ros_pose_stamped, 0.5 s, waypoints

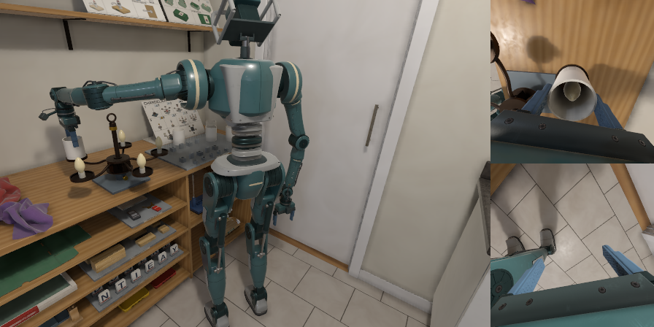R 83 -329 482, 0 0 -100, 0 -100 0, 110. L 405 659 991, 1 -2 -100, 96 28 0, 75. Base. Camera -949 511 1421, 80 -44 -41, -46 -89 5
right_pose: {position: {x: 0.0829, y: -0.3289, z: 0.4819}, orientation: {x: 1.000, y: 0.002, z: 0.002, w: 0.001}}
right_gripper: {position: 0.1100}
left_pose: {position: {x: 0.4050, y: 0.6593, z: 0.9905}, orientation: {x: 0.599, y: 0.801, z: -0.006, w: 0.008}}
left_gripper: {position: 0.0752}
base: {forward: 0.0000, left: 0.0000, turn_left: 0.000}

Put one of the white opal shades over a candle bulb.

right_pose: {position: {x: 0.0827, y: -0.3293, z: 0.4820}, orientation: {x: 1.000, y: 0.002, z: 0.002, w: 0.001}}
left_pose: {position: {x: 0.4050, y: 0.6594, z: 0.9904}, orientation: {x: 0.599, y: 0.801, z: -0.005, w: 0.007}}
left_gripper: {position: 0.0882}
base: {forward: 0.0000, left: -0.0001, turn_left: 0.000}
